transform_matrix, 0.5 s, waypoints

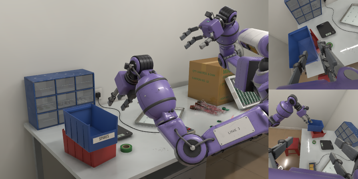R 406 -236 527, 71 42 -57, 53 -85 4, 128. L 723 28 319, 47 -49 -73, -79 -60 -10, 42. Camera 508 1139 687, 12 -96 -27, -99 -12 0
right matrix: 0.464 0.530 0.710 0.406 0.327 -0.847 0.419 -0.236 0.823 0.038 -0.566 0.527; gripper: 0.128
left matrix: 0.389 -0.792 0.470 0.723 -0.629 -0.601 -0.493 0.028 0.673 -0.104 -0.732 0.319; gripper: 0.042

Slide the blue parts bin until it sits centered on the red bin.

right matrix: 0.464 0.531 0.709 0.407 0.325 -0.847 0.421 -0.237 0.824 0.035 -0.565 0.526
left matrix: 0.537 -0.704 0.465 0.786 -0.546 -0.710 -0.444 -0.041 0.643 -0.015 -0.766 0.254
